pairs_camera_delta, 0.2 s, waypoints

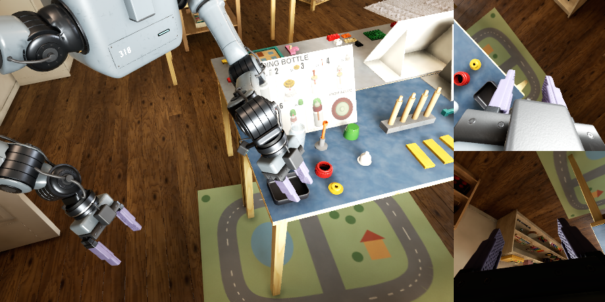R -246 220 714, 52 74 43, 29 -63 73, 86. L 167 84 690, 52 73 43, -62 68 -39, 46. Base. Camera 1592, -9 -69 -72

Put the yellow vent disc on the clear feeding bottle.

R: position x=+26 y=-8 z=+13 rotation rx=-9.2 ry=+0.8 rz=-17.7 | L: position x=+22 y=-3 z=-7 rotation rx=-8.0 ry=+8.6 rz=-8.7 grip=-1 | base forward=+0 left=+0 turn_left=+0.0
